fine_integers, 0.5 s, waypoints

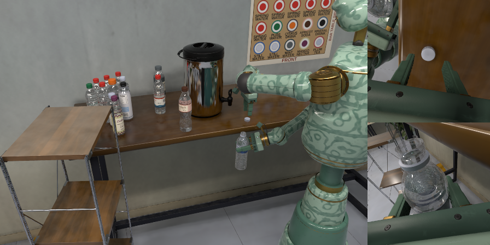R 425 137 974, 74 60 -32, 63 -78 0, 56. L 478 -8 1107, -1 0 -100, 82 -57 -1, 52. Base. Camera -331 1273 1839, 63 -62 -47, -71 -70 -3
42539,13716,97434,-21455,-7625,-15456,5591,47813,-829,110650,-27801,-14548,78,5172,0,0,0

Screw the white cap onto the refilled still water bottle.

42468,13659,97588,-21453,-7630,-15462,5376,47612,-908,106526,-27779,-14534,109,4572,-2,-12,-3
